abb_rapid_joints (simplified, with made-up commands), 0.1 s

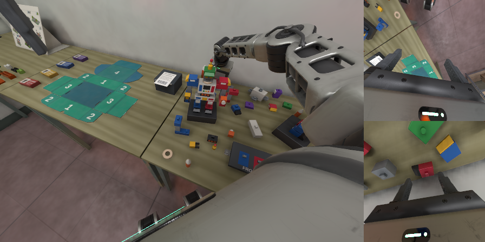R joints 88 40 -120 40 -89 56 -116, 606 -507 41, 23 -34 -91, 83 55 0, 67. L joints 142 33 -110 96 -47 97 -122, 380 136 383, 0 0 -100, 0 100 0, 110. Torso joints 371. Base. Head -25 52. Camera 108 -32 457, 56 -26 -79, -42 -91 0
T_ROB_R: MoveAbsJ [88.2,39.9,-120.4,40.4,-88.9,56.0,-116.3], v10, fine, tool0;
T_ROB_R: g_MoveTo 66.9;
T_ROB_L: MoveAbsJ [141.7,33.1,-110.0,96.1,-47.3,96.8,-122.1], v10, fine, tool0;
T_ROB_L: g_MoveTo 110.0;
Set_torso [370.7];
Set_base [0.0,0.0,0.0];
Set_head [-25.0,51.9];

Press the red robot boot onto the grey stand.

T_ROB_R: MoveAbsJ [86.1,39.1,-119.9,38.6,-88.5,54.9,-116.6], v100, fine, tool0;
Set_head [-24.9,51.8];
